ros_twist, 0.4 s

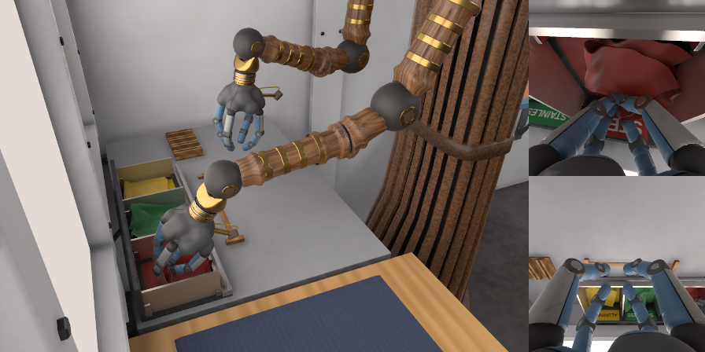R 549 -117 171, 17 0 -98, 69 71 12, 41, tips 0 -30 179, 30 0 179, 0 30 179, -30 0 179. L 830 191 49, 53 -15 -84, -57 67 -48, 1, tips 0 11 180, 10 1 183, 2 -10 181, -12 -5 181. Base. Camera 867 998 794, -29 -79 -54, -94 35 -2

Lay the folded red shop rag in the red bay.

right_twist: {linear: {x: 0.000, y: 0.000, z: 0.000}, angular: {x: 0.00, y: 0.00, z: 0.00}}
right_gripper: {position: 0.041}
right_thumb: {thumb_x: 0.000, thumb_y: 0.000, thumb_z: 0.000}
right_index: {index_x: 0.000, index_y: 0.000, index_z: 0.000}
right_middle: {middle_x: 0.000, middle_y: 0.000, middle_z: 0.000}
right_ring: {ring_x: 0.000, ring_y: 0.000, ring_z: 0.000}
left_twist: {linear: {x: 0.004, y: 0.000, z: 0.000}, angular: {x: -0.05, y: 0.00, z: 0.04}}
left_gripper: {position: 0.000}
left_thumb: {thumb_x: 0.000, thumb_y: 0.000, thumb_z: 0.000}
left_index: {index_x: 0.000, index_y: 0.000, index_z: 0.000}
left_middle: {middle_x: 0.000, middle_y: 0.000, middle_z: 0.000}
left_ring: {ring_x: 0.000, ring_y: 0.000, ring_z: 0.000}
cmd_vel: {linear: {x: 0.000, y: 0.000}, angular: {z: 0.000}}
